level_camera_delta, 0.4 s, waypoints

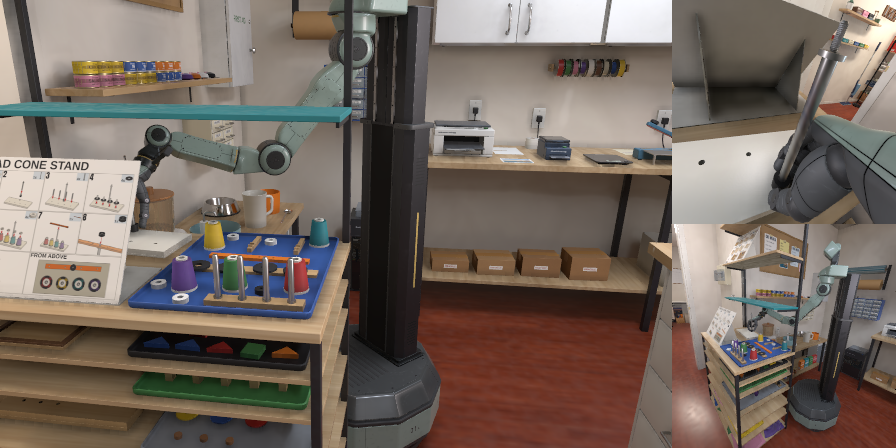R -551 424 1316, 22 93 -29, -79 0 -62, 24, tips 20 35 149, 31 78 150, 8 78 150, -13 48 80. Base. Camera 1327, 0 31 95, 100 0 0

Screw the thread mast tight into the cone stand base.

R499499501499465500480t500507498i499496499m500496499r500500500 B500500500
